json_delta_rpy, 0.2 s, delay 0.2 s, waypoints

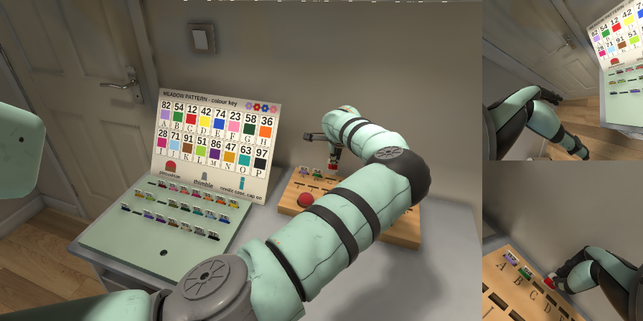R 582 -614 104, 0 0 -100, 82 -57 0, 0, tips 12 33 104, 19 41 105, 4 42 104. L 447 123 344, 0 1 -100, -98 -19 0, 81, tips 13 10 103, 18 -89 104, 3 -90 105. Base. Camera -72 -242 639, 80 -12 -59, -18 -98 -5

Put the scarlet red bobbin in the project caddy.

{"right": {"position": {"x": 0.2, "y": -0.4, "z": -2.6}, "rotation": {"roll": -0.1, "pitch": -0.4, "yaw": 0.3}, "thumb": {"thumb_x": 3.6, "thumb_y": 19.5, "thumb_z": -8.6}, "index": {"index_x": -1.3, "index_y": -6.3, "index_z": -3.0}, "middle": {"middle_x": 0.5, "middle_y": -8.5, "middle_z": -4.2}}, "left": {"position": {"x": -0.1, "y": 0.7, "z": 0.0}}}
